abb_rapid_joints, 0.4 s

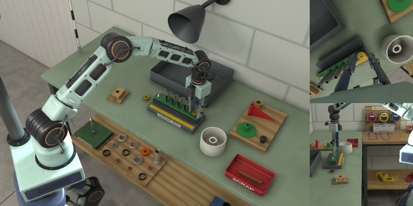R joints -18 54 -26 70 24 61 158, 651 35 894, 1 0 -100, 21 -98 0, 39. Torso joints 353. Base. Camera 45 -849 2025, 29 64 -71, 91 -42 -1
MoveAbsJ [-17.7,54.0,-26.1,70.0,23.9,60.8,157.7], vmax, fine, tool0;
g_MoveTo 38.6;
Set_torso [353.2];
Set_base [0.0,0.0,0.0];

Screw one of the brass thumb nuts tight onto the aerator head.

MoveAbsJ [-11.4,52.1,-14.7,70.0,13.3,59.0,108.9], vmax, fine, tool0;
Set_base [0.0,-0.1,0.0];
